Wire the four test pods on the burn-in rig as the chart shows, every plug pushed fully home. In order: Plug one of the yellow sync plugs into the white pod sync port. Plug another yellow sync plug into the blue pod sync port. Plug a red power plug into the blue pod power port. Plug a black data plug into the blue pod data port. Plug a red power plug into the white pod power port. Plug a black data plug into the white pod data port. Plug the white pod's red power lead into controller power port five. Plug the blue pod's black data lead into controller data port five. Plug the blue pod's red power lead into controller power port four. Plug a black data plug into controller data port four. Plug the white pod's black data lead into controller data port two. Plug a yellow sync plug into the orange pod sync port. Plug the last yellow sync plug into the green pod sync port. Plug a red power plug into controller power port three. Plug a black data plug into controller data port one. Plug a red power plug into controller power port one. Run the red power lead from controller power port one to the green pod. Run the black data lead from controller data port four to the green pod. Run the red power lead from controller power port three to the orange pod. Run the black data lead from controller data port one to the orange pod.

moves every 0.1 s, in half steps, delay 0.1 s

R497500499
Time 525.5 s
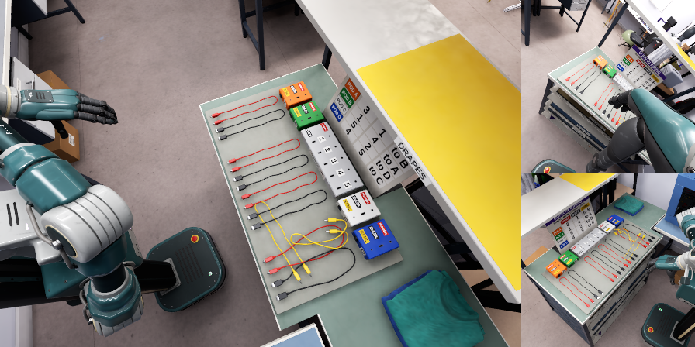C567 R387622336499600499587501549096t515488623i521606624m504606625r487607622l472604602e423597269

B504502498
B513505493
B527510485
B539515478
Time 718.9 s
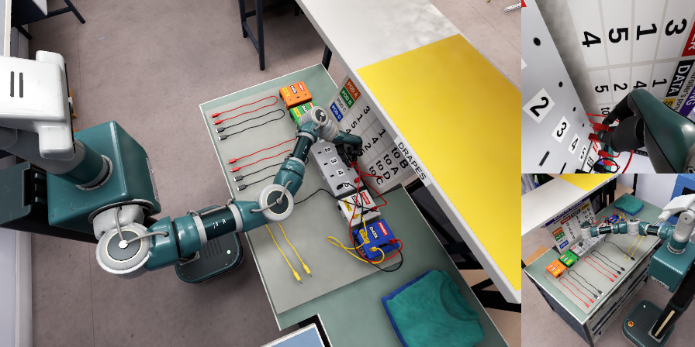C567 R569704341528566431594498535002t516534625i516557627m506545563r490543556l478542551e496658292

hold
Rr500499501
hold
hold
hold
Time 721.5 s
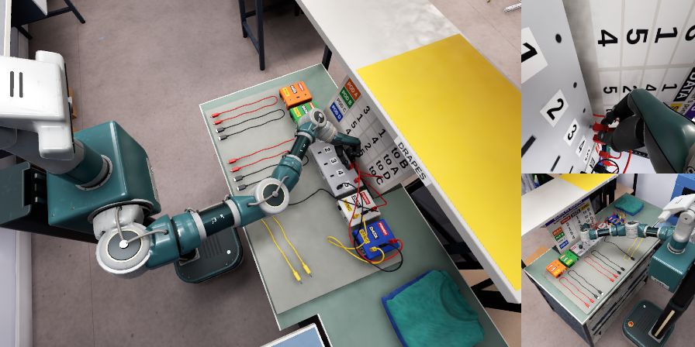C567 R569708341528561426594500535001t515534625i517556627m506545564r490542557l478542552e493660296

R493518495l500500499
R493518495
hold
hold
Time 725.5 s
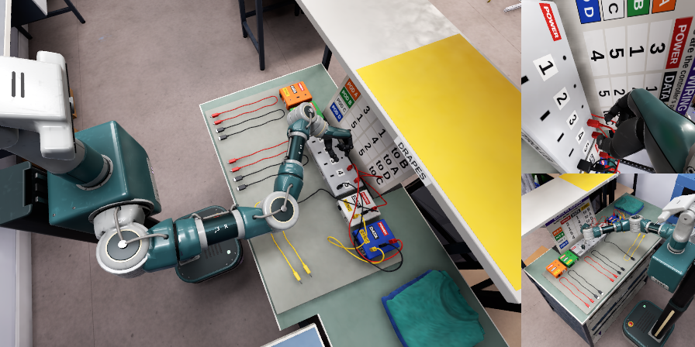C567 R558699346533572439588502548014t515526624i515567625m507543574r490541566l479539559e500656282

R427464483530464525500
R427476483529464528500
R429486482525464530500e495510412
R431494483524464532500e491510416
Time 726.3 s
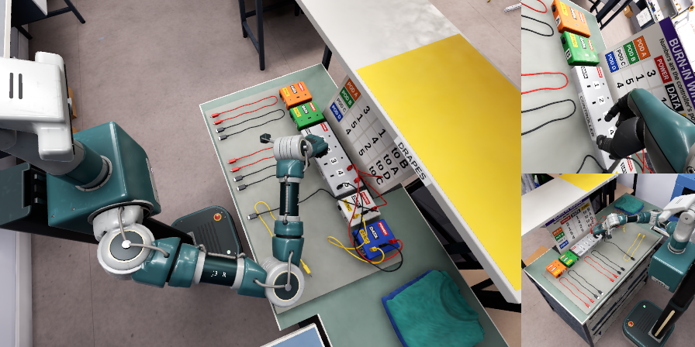C567 R529692340517598487552503586014t515526624i515567625m507543574r490541566l479539559e500661245

R435510485514464538500
R434514488512464539500
R435516490510464540500
R435518490508464539500
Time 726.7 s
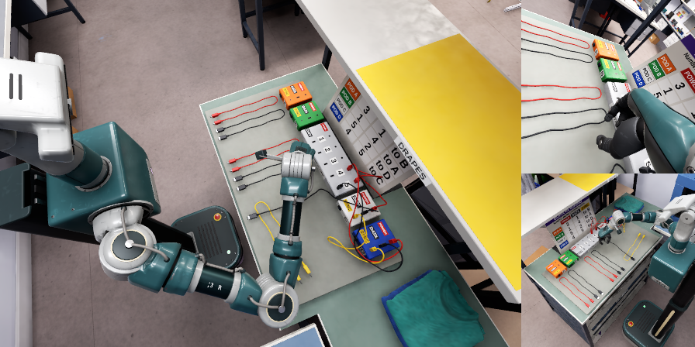C567 R515694337493600499528503596014t515526624i515567625m507543574r490541566l479539559e496663236

R437520489508464539500
R435526490506464540500
R435534490503464539500
R436542492498464538500
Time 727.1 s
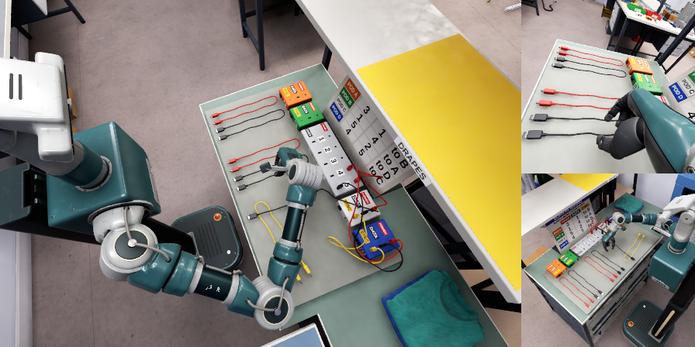C567 R501698335466594498501502600014t515526624i515567625m507543574r490541566l479539559e493668235

R437550493495466537500
R443552495494468535500
R450548496494472531500
R461534496495478521500
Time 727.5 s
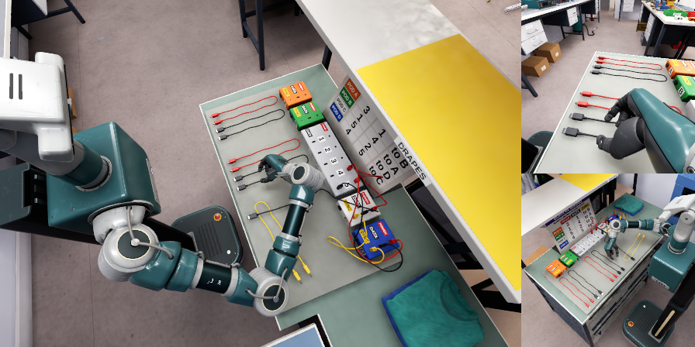C567 R487707332444582486477501597014t515526624i515567625m507543574r490541566l479539559e491675241

R474522498496486514500
R486510499
hold
R498500501500500500500
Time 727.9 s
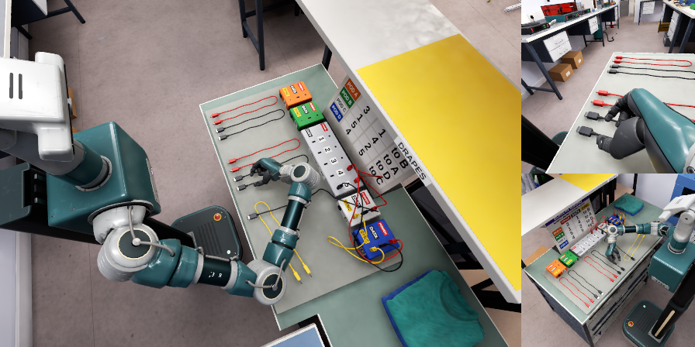C567 R481712331437574477466500594014t515526624i515567625m507543574r490541566l479539559e490679246

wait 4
R498500501
hold
hold
R491506500
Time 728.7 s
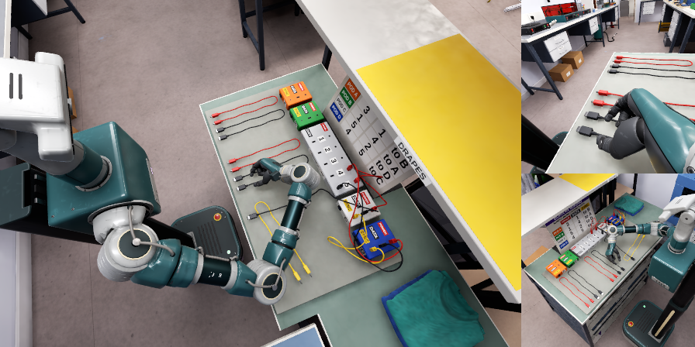C567 R481713331437574477466500594014t515526624i515567625m507543574r490541566l479539559e490679246

R482510496
R468518492
R460524490
R460528490
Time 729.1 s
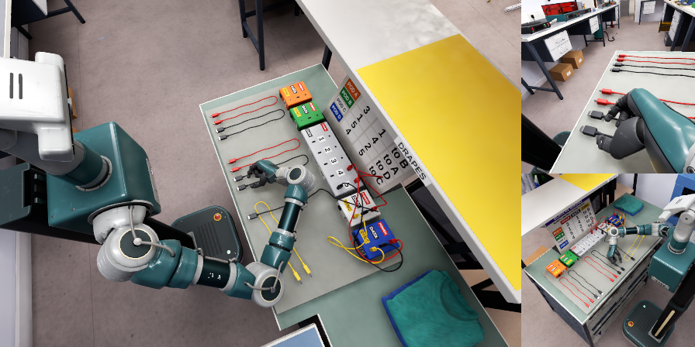C567 R477715330437574477466500594014t515526624i515567625m507543574r490541566l479539559e489680244

R465526490
R476524493e492506486
R485520497
R491514500
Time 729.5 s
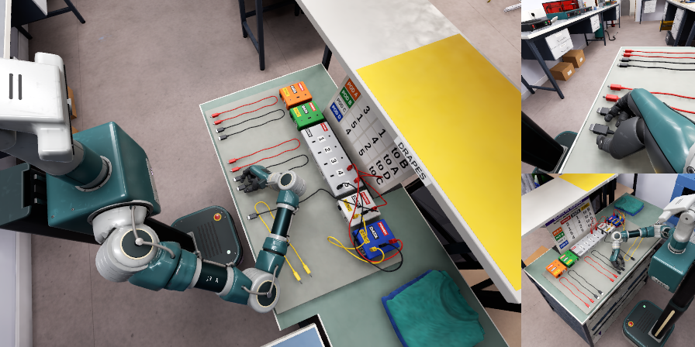C567 R471721328437574477466500594014t515526624i515567625m507543574r490541566l479539559e486683240

R493510499
R493508499
Rt499503500i500498500
Rt499505500i500496500
hold
Ri500495500
Rt499506500i500495500
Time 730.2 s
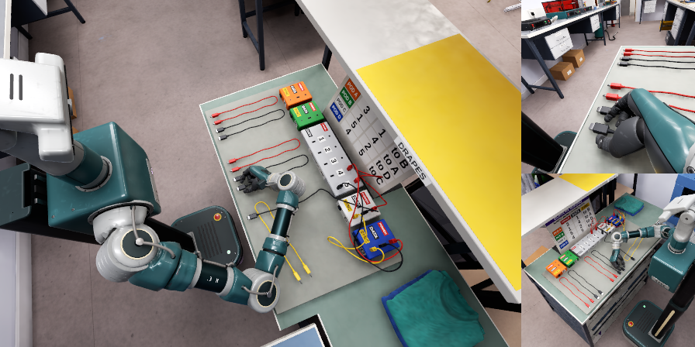C567 R471721328437574477466500594013t516527625i516567626m507543574r490541566l479539559e486683240

Rt499506500i500494500
Rt498506500i500493500
Rt498507499i500492499
Rt499507499i501491499
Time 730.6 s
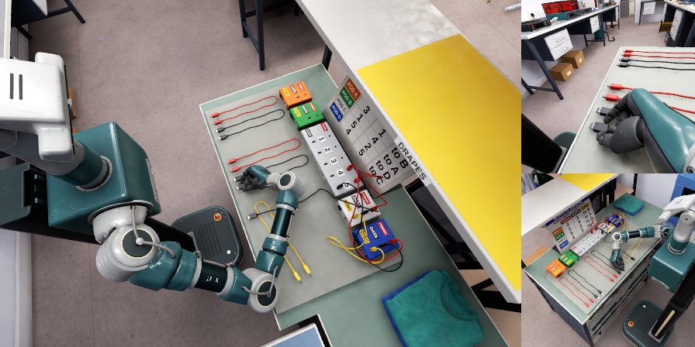C567 R471721329437574478466499594006t516532625i515564627m507543574r490541566l479539559e485683240

Rt499502499i501491499
Rt500507498i502489497
Rt500513496i502484494m500500497r500500497l500500498
Rt501518494i503480492
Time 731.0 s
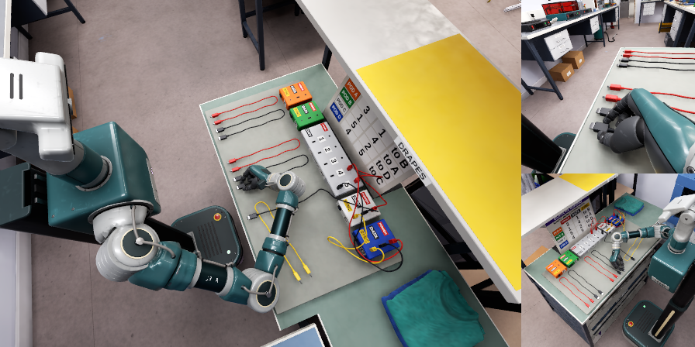C567 R471721329437574478466499594003t516534625i516562627m507543574r490541566l479539559e485683240

Rt501517494m500500497r500500497l501500497
Rm500500497r500500497
Rm500500497l501501498
Rm500500497r500500497l500501498
hold
R495502496m500500497r500501497l500500498
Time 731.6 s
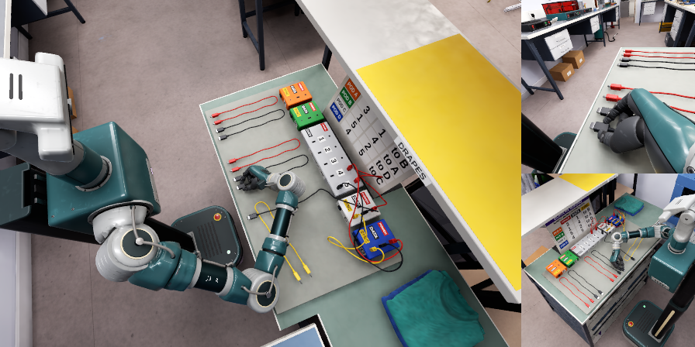C567 R471721328437574478466499594002t516535624i516561626m507544568r490541560l479540555e485683240

R495492496499500498500
R501476497499506494500m500500497r500501498l500501498
R507456501500512488500t501514495i503483494r500501498l500501498
R515442503503520480500t500509497i502488496m500501498
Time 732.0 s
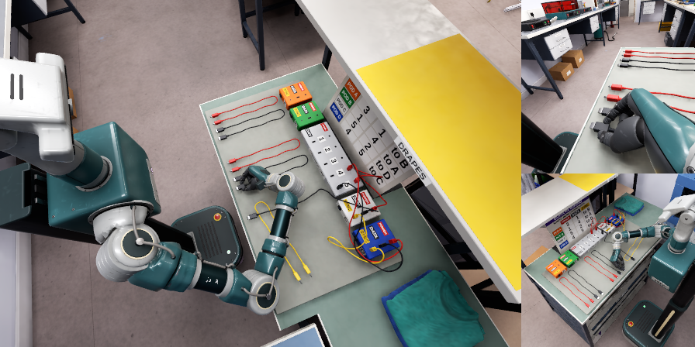C567 R471720328438575479467500595003t516535624i515561626m507544565r490542558l478540553e485682239

R523436504505526472500t500508498i501490497r500501499
R531434503507532467500m500501500r500501500
R537436505506536465500t501510497l500500501
R542444507500538463500r500500501
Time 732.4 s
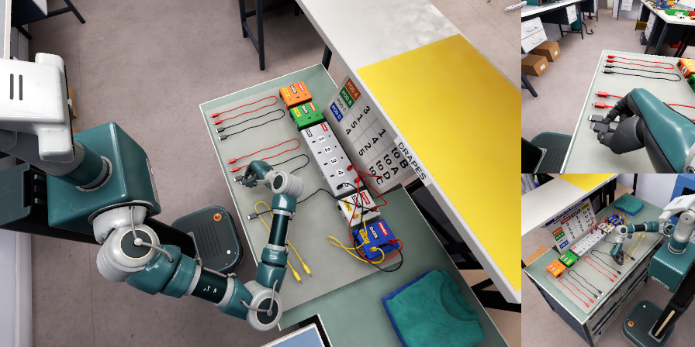C567 R477707329450586491485501599004t515533625i515560626m507545563r490543556l478541551e487676231

R549452510498536462500
R556462511495536462500t501511497l501500500
R560466513493536463500t501510497
R561468512492536464500
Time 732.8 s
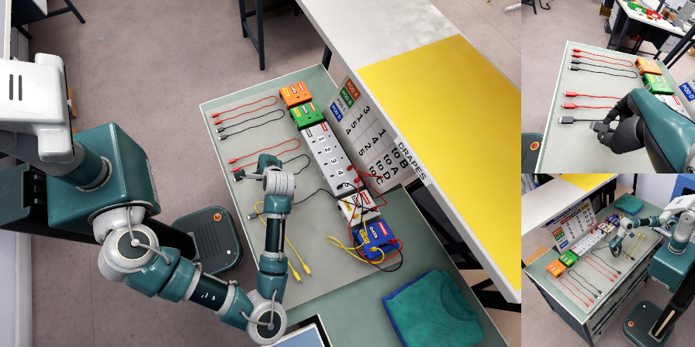C567 R488698331474596501512503599004t516534625i515561626m507545564r490543557l478541552e490669227

R562470514492536464500t501511497i502489497
R565472515491536462500t501513496i502487496r500500499
R568474515489538463500t501514496i502486496
R569482517484538466500t502516495i503484495m500500499l500501499
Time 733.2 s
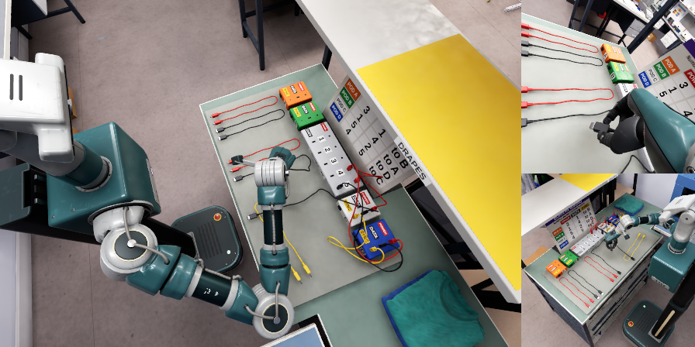C567 R503692333499600498538502593004t516534625i515561626m507545564r490543557l479541552e494665232

R573490517480536468500t502517494i503483494
R577498520477536470500t502518494i503482493e526480568
R581504519474536473500r499501499e523478576
R582506521472536474500t502517494e520478583
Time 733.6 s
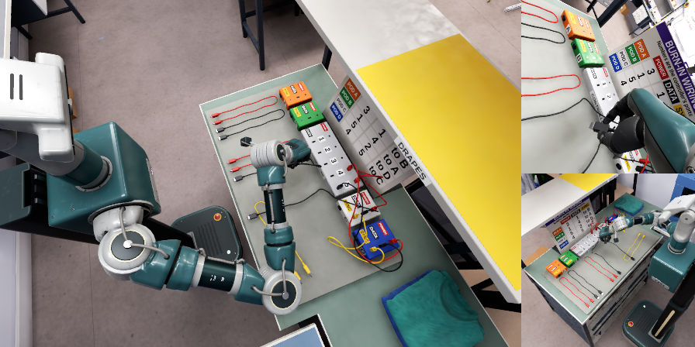C567 R519689336520596483561502579003t516534625i516561626m507545563r490543556l478542551e499661244

R582508521471538472500
R581508519471538472500
R578510517472536474500
R568520511473532476500
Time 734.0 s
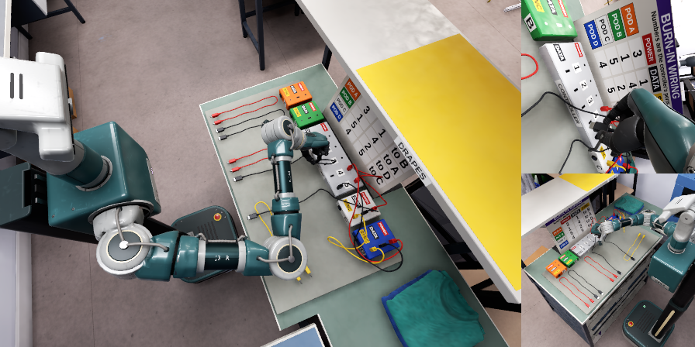C567 R537690339529586458580502560003t516534625i516560626m507545563r489543556l478542551e503657262

R556534502475530479500
R538546491478524485500
R524552482483520489500
R513552482487514493500
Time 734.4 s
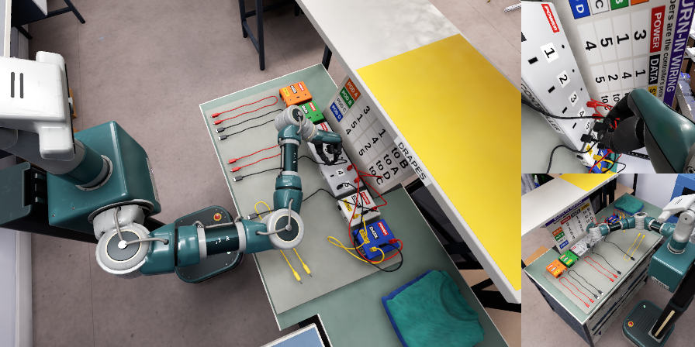C567 R550695339529573438591498541003t516534625i516560626m507545563r489543556l478542551e501657276

R506542485491508496500t501513496i502487496
R501526493t500509498i501491498e497506506
R498514496m500500501r500500501
R499506498l500499501
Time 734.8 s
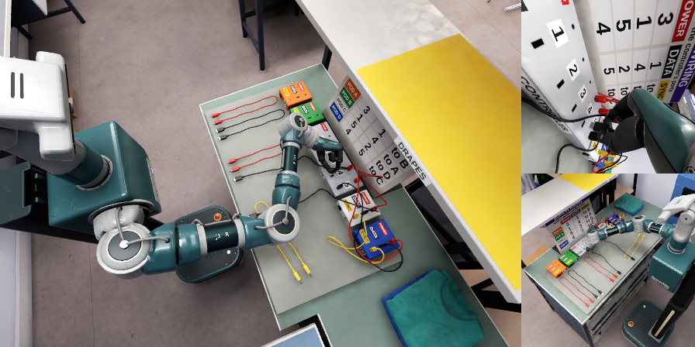C567 R552704336527567431594498535004t516534625i515561626m507545563r489543556l478542551e500660279

Rr500499501
hold
hold
R498506501496498502500
R498512501492496502500
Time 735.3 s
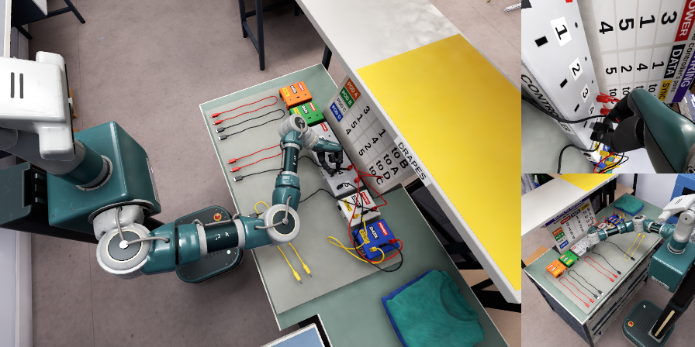C567 R552704335527567431594498535004t516534625i515561627m507545563r490542557l478541552e500660278

R498514501492496502500
R498512501
R498510501
R498508501
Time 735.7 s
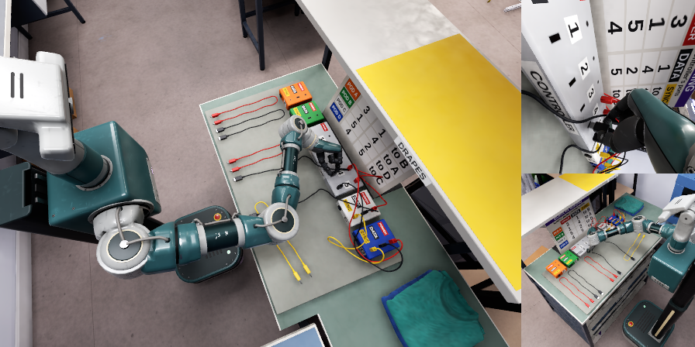C567 R552707335528565429593501537004t516534625i515561627m507545563r490542557l478541552e499661279

hold
Rt503510497i502489497l501500500
Rt503512496i502488496
Rt503513495i502486495r500501499
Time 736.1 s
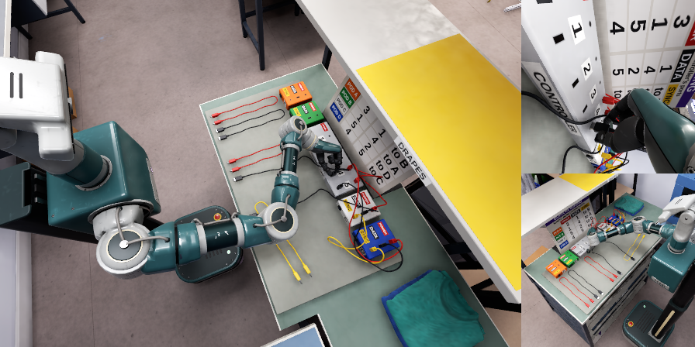C567 R552708335528565429593501537004t515534625i515561627m507545563r490542557l478541552e499661280

R497502499t503517494i503482494
R496504500t504525490i505475490
R496506500t504528488i505472487
R495510498498502501500m499500499l500501499
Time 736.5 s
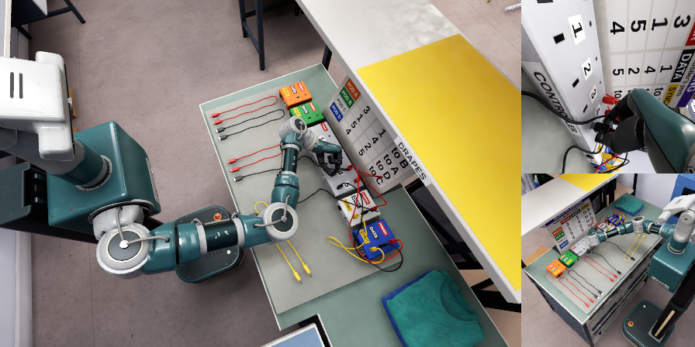C567 R552708335528565429593501537003t516535624i515561626m507545564r490543557l478541552e499661280

R495512498
R494514497500504500500i505471487
R494514497
Rt503526489
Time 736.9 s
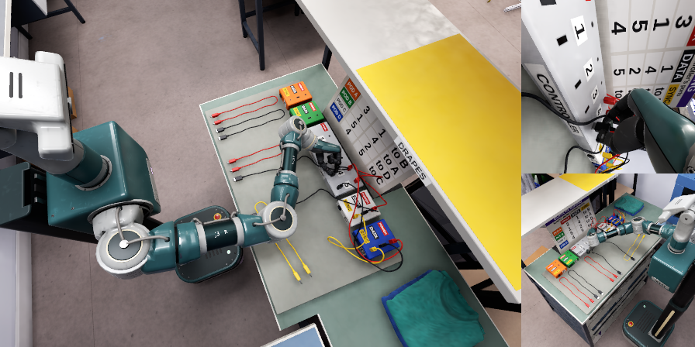C567 R552709336528564429593500536002t515536624i516561626m506545563r490543556l478542551e498662281

R495512496
hold
hold
R494512494t505530487i507466484
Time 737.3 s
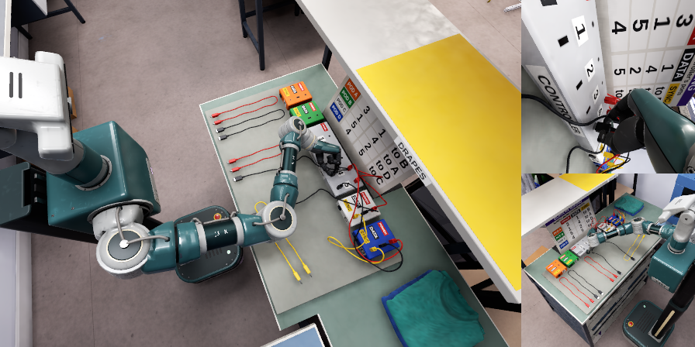C567 R552709336527564429593500535002t514536624i515561626m506545563r490543556l478542551e498662281

R494514494t506533484i508463481
R492516493t506534483i508462480
R492518493
R493518492
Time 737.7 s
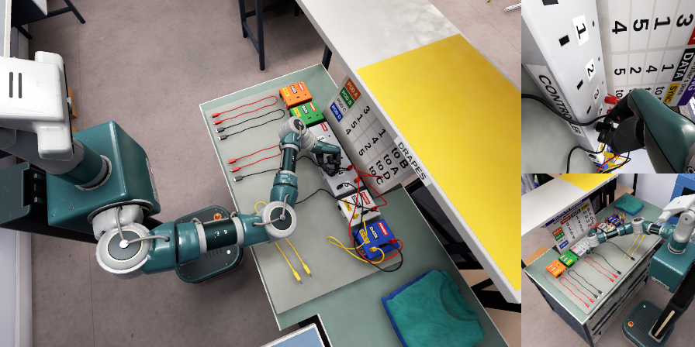C567 R552709335528564429593499536001t513537623i515562626m506545563r490543556l478542551e498662281

R492518490
hold
hold
R493516492
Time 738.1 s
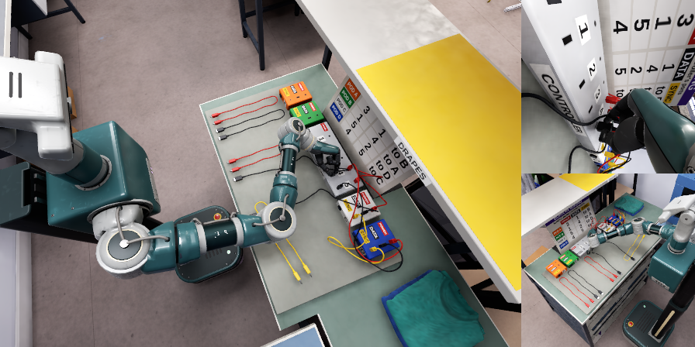C567 R552710335528564429593499536001t512538623i515563626m506545563r490543556l478542551e498663280

hold
hold
R493518492
hold
R491520491
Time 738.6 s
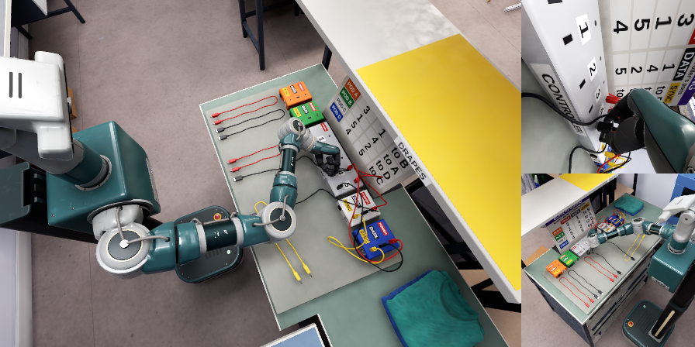C567 R552710335528564429593499536001t511539623i515563626m506545563r490543556l478542551e498663280

R491522491
hold
R492518490
hold
